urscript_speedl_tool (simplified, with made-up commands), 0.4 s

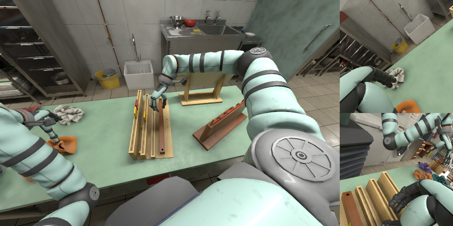R -29 407 368, 13 97 -22, -83 -2 -56, 22, tips 13 22 105, 20 57 106, 5 57 105. L -390 366 216, 0 100 0, 48 0 -88, 81, tips 13 10 103, 18 -89 104, 3 -90 105. Base. Head -29 46. Camera 605, 3 77 64, 100 -4 0

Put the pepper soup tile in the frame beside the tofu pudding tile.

right: speedl(in_tool([-0.212, 0.162, -0.014, -0.15, -0.08, 0.86]), a=5)
right: rq_move(186)
right: set_thumb([0.000, 0.000, 0.000])
right: set_index([0.000, 0.000, 0.000])
right: set_middle([0.000, 0.000, 0.000])
left: speedl(in_tool([-0.001, 0.000, 0.000, 0.00, 0.00, 0.00]), a=5)
left: rq_move(0)
left: set_thumb([0.000, 0.000, 0.000])
left: set_index([0.000, 0.000, 0.000])
left: set_middle([0.000, 0.000, 0.000])
set_base([0.000, 0.000, 0.000])
set_head([0.00, 0.00])
